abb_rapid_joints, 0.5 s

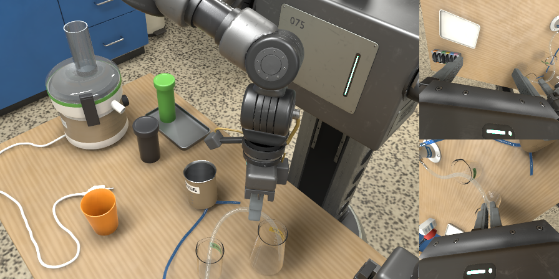R joints 117 -9 -100 106 -66 8 79, 422 96 127, 19 15 -97, -76 -60 -24, 6. L joints 139 39 -128 96 -84 36 137, 511 368 252, 0 0 -100, 0 -100 0, 110. Torso joints 580. Camera 761 315 722, -49 -49 -72, -71 70 1
T_ROB_R: MoveAbsJ [116.8,-8.8,-99.8,105.8,-66.0,8.1,78.5], vmax, fine, tool0;
T_ROB_R: g_MoveTo 6.5;
T_ROB_L: MoveAbsJ [138.6,38.5,-127.5,95.6,-83.7,35.5,136.6], vmax, fine, tool0;
T_ROB_L: g_MoveTo 110.0;
Set_torso [580.5];

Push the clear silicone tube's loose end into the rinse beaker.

T_ROB_R: MoveAbsJ [115.2,2.3,-97.7,97.3,-60.9,19.8,58.8], vmax, fine, tool0;
T_ROB_R: g_MoveTo 0.2;
T_ROB_L: MoveAbsJ [138.6,38.6,-127.6,95.6,-83.7,35.5,136.5], vmax, fine, tool0;
